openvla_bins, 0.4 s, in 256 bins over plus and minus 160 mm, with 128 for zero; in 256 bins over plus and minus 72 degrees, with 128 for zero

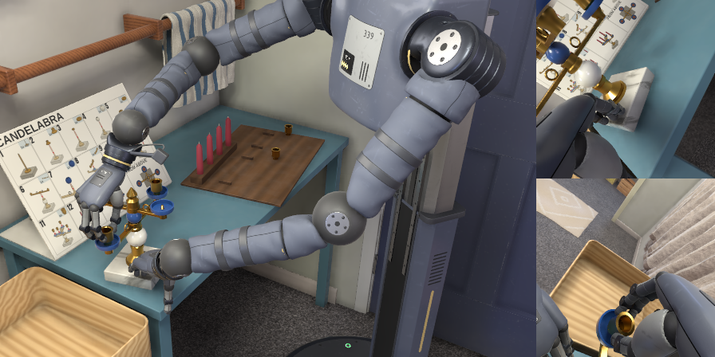R -334 110 1209, -3 87 50, -58 39 -72, 20, tips 14 29 124, 24 63 125, 6 64 125, -10 41 58, -21 40 53. L -241 242 1284, -20 80 57, 48 58 -66, 96, tips 15 12 123, 21 -106 124, 4 -106 126, -13 -107 122, -28 -104 102. Base. Camera 882, 3 -87 -49

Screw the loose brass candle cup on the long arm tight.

127 128 128 126 194 166 12 129 131 126 127 127 128 128 127 127 128 129 127 128 129 127 128 128 128 128 128 128 255 128 128 128 128 128 128 128 128 128 128 128 128 128 128 128 128 128 128
